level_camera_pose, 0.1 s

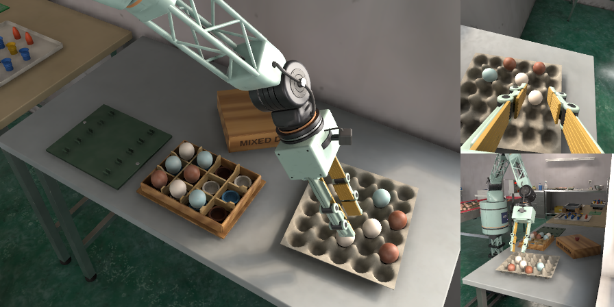R 257 781 562, 49 84 -24, -43 -1 -90, 50. Base. Camera 876, 0 72 69, 100 -1 0
R564695391549584476457499410050 B500500500

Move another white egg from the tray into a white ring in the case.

R566696390550583476457500410050
